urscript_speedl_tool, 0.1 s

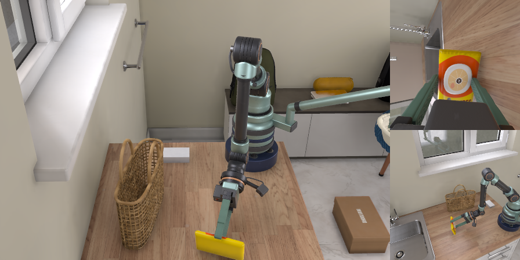R 65 820 782, -25 47 -85, 12 88 45, 64. Camera 881, 0 54 84, 100 0 0

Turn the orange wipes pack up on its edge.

speedl(in_tool([0.005, 0.045, -0.018, 0.73, 0.01, 0.00]), a=5)
rq_move(69)
